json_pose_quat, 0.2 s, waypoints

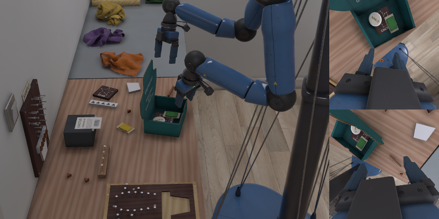R 522 -119 208, 4 29 -96, 82 -55 -14, 94. L 366 113 169, 24 -24 -94, -50 -86 9, 48. Base. Camera -49 1536 1173, 27 -77 -58, -95 -32 -1
{"right": {"position": [0.522, -0.119, 0.208], "rotation": [0.122, -0.877, -0.458, -0.084], "gripper": 0.094}, "left": {"position": [0.366, 0.113, 0.169], "rotation": [0.086, 0.953, -0.250, 0.147], "gripper": 0.048}, "base": [0.000, 0.000, 0.000]}

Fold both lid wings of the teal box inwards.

{"right": {"position": [0.522, -0.116, 0.208], "rotation": [0.121, -0.877, -0.458, -0.083]}, "left": {"position": [0.366, 0.116, 0.169], "rotation": [0.088, 0.953, -0.250, 0.147]}, "base": [0.000, 0.002, -0.002]}
